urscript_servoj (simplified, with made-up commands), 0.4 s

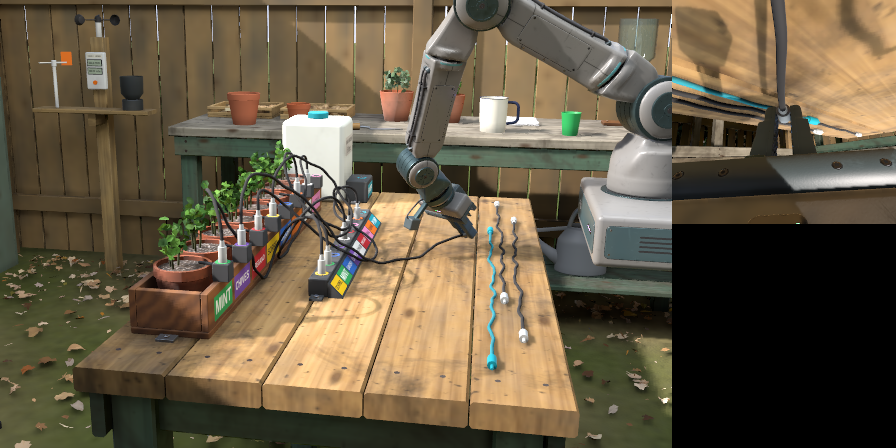R joints -15 55 -19 115 -26 45 -27, 397 -128 38, -44 -55 -71, 78 -63 0, 12. Torso joints 599. Base. Camera 325 1576 487, 20 -95 -25, -98 -21 1
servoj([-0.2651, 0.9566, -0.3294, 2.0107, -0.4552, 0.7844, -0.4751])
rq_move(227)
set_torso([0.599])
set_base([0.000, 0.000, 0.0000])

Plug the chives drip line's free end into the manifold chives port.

servoj([-0.1555, 0.7701, -0.2651, 1.9382, -0.2829, 0.9284, -0.5321])
rq_move(255)
set_base([0.000, 0.000, -0.0003])
